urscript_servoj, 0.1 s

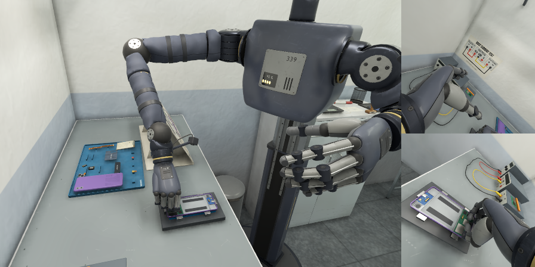R joints 85 40 -129 106 -132 17 -146, 450 -102 34, -2 0 -100, 48 88 -1, 2, tips 17 34 107, 19 59 108, 6 43 74, -10 40 66, -21 39 60. L joints 3 44 13 139 58 -57 83, 471 201 382, 35 -88 -32, -93 -37 -1, 96, tips 15 12 123, 21 -106 124, 4 -106 125, -13 -107 122, -28 -104 102. Torso joints 811. Base. Camera 805 311 555, -67 -60 -45, -69 73 5
servoj([1.4885, 0.6987, -2.2486, 1.8509, -2.3077, 0.2929, -2.5520]) # right
rq_move(250) # right
set_thumb([0.017, 0.034, 0.107]) # right
set_index([0.019, 0.059, 0.108]) # right
set_middle([0.006, 0.043, 0.074]) # right
set_ring([-0.010, 0.040, 0.066]) # right
set_little([-0.021, 0.039, 0.060]) # right
servoj([0.0445, 0.7715, 0.2205, 2.4304, 1.0171, -0.9935, 1.4428]) # left
rq_move(0) # left
set_thumb([0.015, 0.012, 0.123]) # left
set_index([0.021, -0.106, 0.124]) # left
set_middle([0.004, -0.106, 0.125]) # left
set_ring([-0.013, -0.107, 0.122]) # left
set_little([-0.028, -0.104, 0.102]) # left
set_torso([0.811])
set_base([0.000, 0.000, 0.0000])

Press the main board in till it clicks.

servoj([1.4547, 0.7165, -2.2154, 1.8607, -2.3558, 0.3143, -2.5391]) # right
rq_move(255) # right
set_thumb([0.017, 0.036, 0.107]) # right
set_index([0.019, 0.054, 0.108]) # right
set_middle([0.006, 0.044, 0.073]) # right
set_little([-0.021, 0.039, 0.059]) # right
set_base([0.000, 0.000, -0.0001])
